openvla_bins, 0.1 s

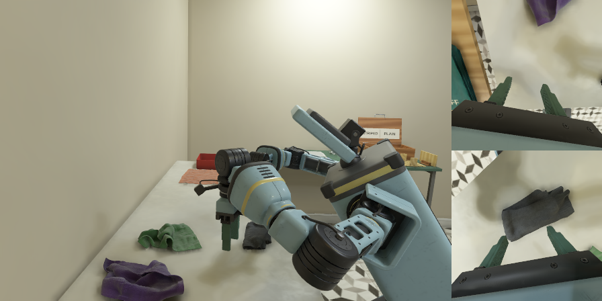R 128 245 1336, -2 98 19, -39 17 -90, 80. L 13 234 848, -2 98 17, 32 -16 93, 60. Base. Camera 597, 3 -98 -19

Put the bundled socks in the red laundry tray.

127 129 122 128 128 128 186 128 128 128 128 128 128 139 128 128 128
